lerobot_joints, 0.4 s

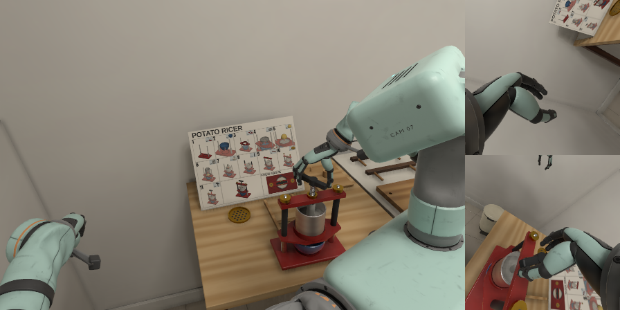R joints 56 61 -21 137 114 -105 62, 372 -137 267, 0 0 -100, 65 76 0, 61, tips 25 2 104, 18 75 105, 0 76 105. L joints 14 92 1 106 94 -48 5, 521 442 271, 40 17 -90, -84 47 -28, 34, tips 12 -16 104, 18 -63 105, 4 -63 105. Torso joints 258. Base. Camera -83 376 745, 75 -44 -50, -54 -84 -7
{"right_j1.pos": 55.8, "right_j2.pos": 61.0, "right_j3.pos": -20.7, "right_j4.pos": 137.0, "right_j5.pos": 114.2, "right_j6.pos": -105.1, "right_j7.pos": 61.9, "right_grip.pos": 76, "right_thumb_x.pos": 24.9, "right_thumb_y.pos": 1.6, "right_thumb_z.pos": 104.3, "right_index_x.pos": 17.6, "right_index_y.pos": 75.2, "right_index_z.pos": 105.1, "right_middle_x.pos": 0.0, "right_middle_y.pos": 76.2, "right_middle_z.pos": 105.0, "left_j1.pos": 13.7, "left_j2.pos": 92.5, "left_j3.pos": 1.2, "left_j4.pos": 106.1, "left_j5.pos": 93.9, "left_j6.pos": -48.1, "left_j7.pos": 4.8, "left_grip.pos": 42, "left_thumb_x.pos": 12.4, "left_thumb_y.pos": -15.9, "left_thumb_z.pos": 104.4, "left_index_x.pos": 18.1, "left_index_y.pos": -62.6, "left_index_z.pos": 105.3, "left_middle_x.pos": 3.6, "left_middle_y.pos": -62.6, "left_middle_z.pos": 104.9, "t1.pos": 258.4, "forward.pos": 0.0, "left.pos": 0.0, "turn_left.pos": 0.0}

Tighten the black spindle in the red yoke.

{"right_j1.pos": 56.4, "right_j2.pos": 61.2, "right_j3.pos": -20.9, "right_j4.pos": 136.9, "right_j5.pos": 114.5, "right_j6.pos": -105.1, "right_j7.pos": 62.4, "right_grip.pos": 74, "right_thumb_x.pos": 17.9, "right_thumb_y.pos": 3.9, "right_thumb_z.pos": 104.2, "right_index_x.pos": 17.6, "right_index_y.pos": 74.9, "right_index_z.pos": 105.1, "right_middle_x.pos": 2.7, "right_middle_y.pos": 75.9, "right_middle_z.pos": 104.9, "left_j1.pos": 13.8, "left_j2.pos": 92.4, "left_j3.pos": 1.0, "left_j4.pos": 106.0, "left_j5.pos": 93.9, "left_j6.pos": -48.1, "left_j7.pos": 4.7, "left_grip.pos": 42, "left_thumb_x.pos": 12.5, "left_thumb_y.pos": -16.0, "left_thumb_z.pos": 104.5, "left_index_x.pos": 18.1, "left_index_y.pos": -62.7, "left_index_z.pos": 105.3, "left_middle_x.pos": 3.6, "left_middle_y.pos": -62.4, "left_middle_z.pos": 104.9, "t1.pos": 258.4, "forward.pos": 0.0, "left.pos": 0.0, "turn_left.pos": 0.0}
